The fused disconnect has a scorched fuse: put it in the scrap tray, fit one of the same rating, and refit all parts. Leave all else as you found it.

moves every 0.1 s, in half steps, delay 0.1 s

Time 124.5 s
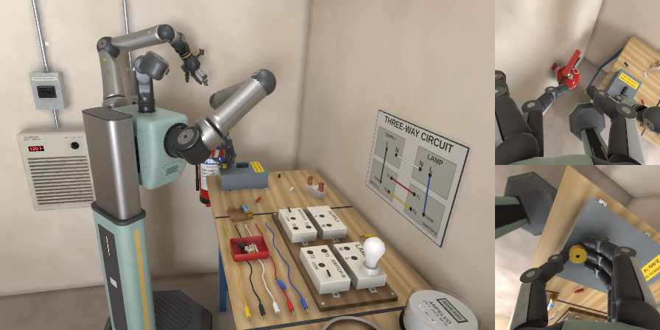C522 R479655630502600501571498571025t500478645i523518646m500521647r477517646e519551575 L450571686541585534565500424027t500524645i523398629m500478646r477397629e347529659

R498500499503598499500t500506498i500498500m500496499r500498500
R500500500501616498500t500510496i500496499m500494498r500496499e504512512
R500498500501618498500t500512496i500495499m500492498r500495499
R500498500503620499500
R500498500503620499500e509516503
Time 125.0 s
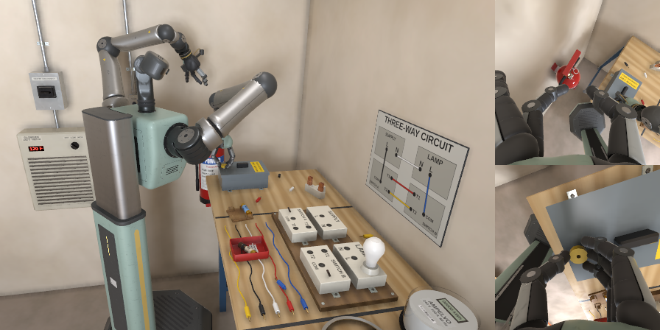C522 R479655630502600499599498488023t500481645i523514645m500521647r477514645e520553577 L450571686541585534565500424027t500524645i523398629m500478646r477397629e347529659

R503498499503618499500t500508497m500492498
R503498499503618499500t500506498i500501500m500493498r500501500
R501498498503618499500t500504499i500502501r500502501e510514501
R501500498503620499500t500503499m500494499e499494497
R501498498503618499500i500502501r500502501e498492495
